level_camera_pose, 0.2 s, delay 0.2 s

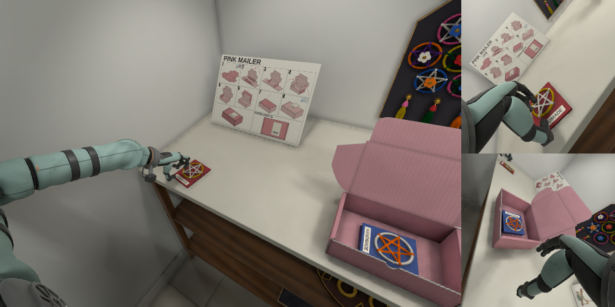R 469 403 104, 0 100 0, -24 0 97, 70, tips 12 -2 104, 18 81 106, 3 80 105. L -220 507 511, 8 99 9, -68 12 -73, 23, tips 13 -15 91, 14 -64 92, 5 -37 62. Base. Head 32 31. Camera 1325, -6 65 76, 100 10 0
R617601276500600500476500597070t500500500i500500500m500500500 L445627378508599509432512427023t500500500i500500500m500500500 B500500500 E500500

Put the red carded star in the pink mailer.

R617601276500600500476500597069 L445629378508599509432512427022
